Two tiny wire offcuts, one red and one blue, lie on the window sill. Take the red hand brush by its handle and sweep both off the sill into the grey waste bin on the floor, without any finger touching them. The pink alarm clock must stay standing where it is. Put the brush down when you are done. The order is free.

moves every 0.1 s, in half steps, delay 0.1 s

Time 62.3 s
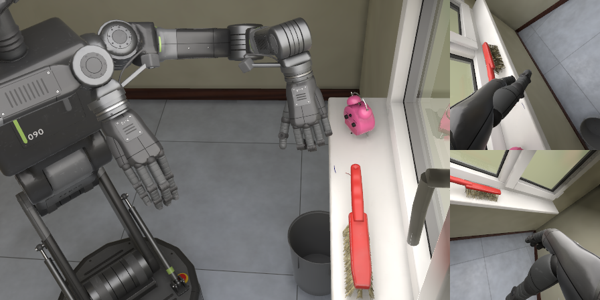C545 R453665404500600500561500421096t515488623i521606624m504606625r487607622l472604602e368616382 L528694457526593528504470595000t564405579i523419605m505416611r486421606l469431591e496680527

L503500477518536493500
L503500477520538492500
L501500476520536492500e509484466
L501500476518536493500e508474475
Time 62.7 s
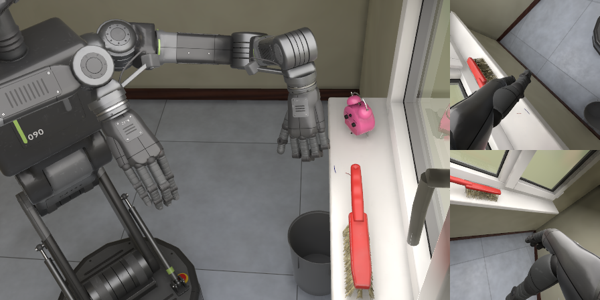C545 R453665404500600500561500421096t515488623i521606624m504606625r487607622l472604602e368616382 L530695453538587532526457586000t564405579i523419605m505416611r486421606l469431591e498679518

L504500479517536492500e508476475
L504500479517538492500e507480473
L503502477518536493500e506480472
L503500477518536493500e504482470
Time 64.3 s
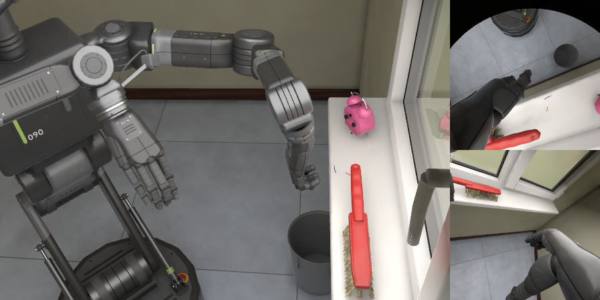C545 R453664404500600500561500421096t515488623i521606624m504606625r487607622l472604602e368616382 L537697435578562509562422501000t564405579i523419605m505416611r486421606l469431591e500666499

L504498484516530493500
L500498489510522496500
hold
L497496500501502499500
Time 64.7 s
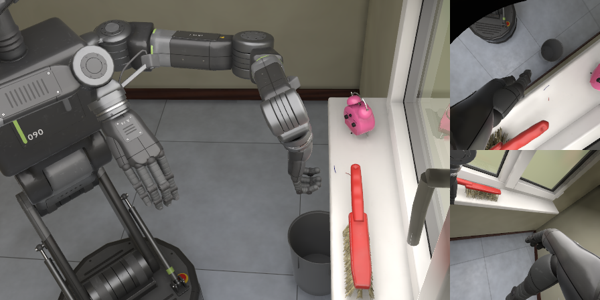C545 R453665404500600500561500421096t515488623i521606624m504606625r487607622l472604602e368616382 L538697431581559499557420481000t564405579i523419605m505416611r486421606l469431591e500666496

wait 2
L497498500
hold
L494496500
hold
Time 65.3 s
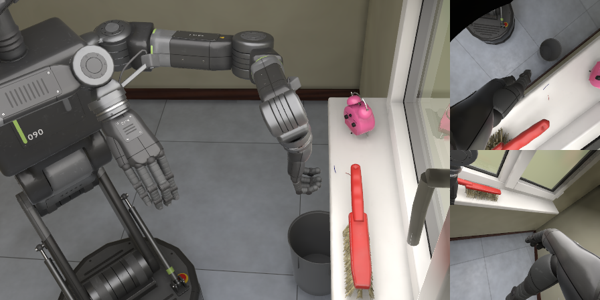C545 R453665404500600500561500421096t515488623i521606624m504606625r487607622l472604602e369616382 L538697431581558498557420479000t564405579i523419605m505416611r486421606l469431591e500665495

hold
hold
L514504503
L533514504
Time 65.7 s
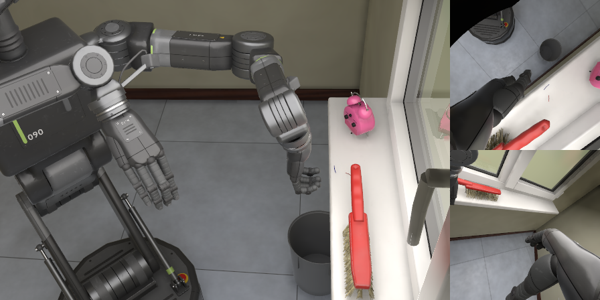C545 R453665404500600500561500421096t515488623i521606624m504606625r487607622l472604602e368616382 L538697431581558498557420479000t564405579i523419605m505416611r486421606l469431591e500665495

L547520504
L551520503
L548514500
L538508499
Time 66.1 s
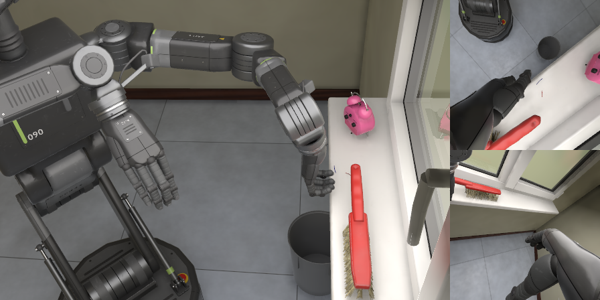C545 R453665404500600500561500421096t515488623i521606624m504606625r487607622l472604602e369616382 L548701432581558499557420480000t564405579i523419605m505416611r486421606l469431591e499666494

L533500496
L533498496
L527496496
L520496497
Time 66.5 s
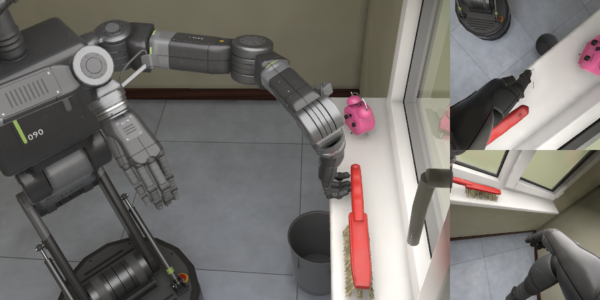C545 R453665404500600500561500421096t515488623i521606624m504606625r487607622l472604602e368616382 L555702431581558499557420480000t564405579i523419605m505416611r486421606l469431591e499666491

L518496499
L518498499
L517498497
L516496499
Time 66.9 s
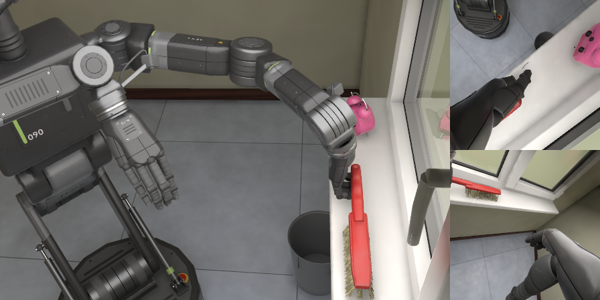C545 R453665404500600500561500421096t515488623i521606624m504606625r487607622l472604602e368616382 L560702430581558499557420479000t564405579i523419605m505416611r486421606l469431591e498665488

L510496499
hold
hold
Li500508496m500509496r501508496l501507497
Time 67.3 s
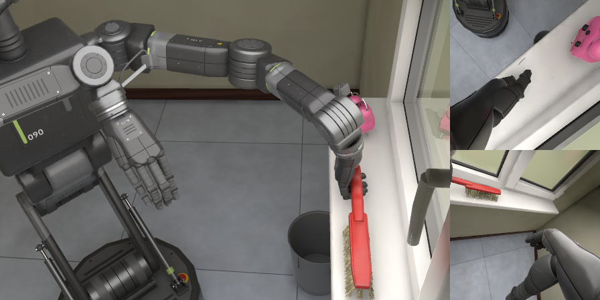C545 R453665404500600500561500421096t515488623i521606624m504606625r487607622l472604602e368616382 L562702430581558499557420479000t564405579i523419605m505416611r486421606l469431591e498664486

Li499513493m500515492r501514492l501511493
Li499513493m500514492r501513492l501507495
Li500511492m500512491r501512491l499496502
Li500510491m500511490r500510490
